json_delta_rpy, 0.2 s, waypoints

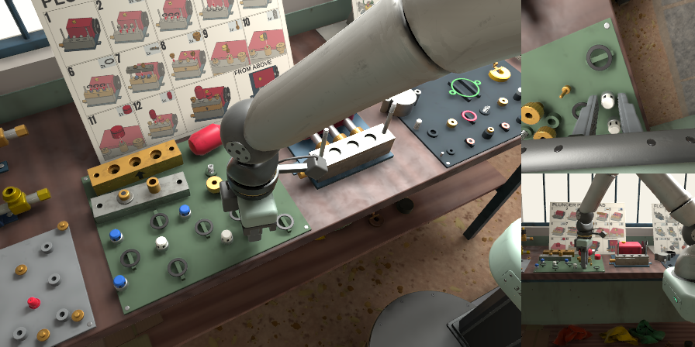R 439 -299 25, 0 0 -100, 26 96 0, 25. Camera 587 5 621, -28 -53 -80, -89 45 1

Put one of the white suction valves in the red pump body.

{"arm": {"position": {"x": -0.2, "y": -0.1, "z": 0.2}, "grip": 0.13}}
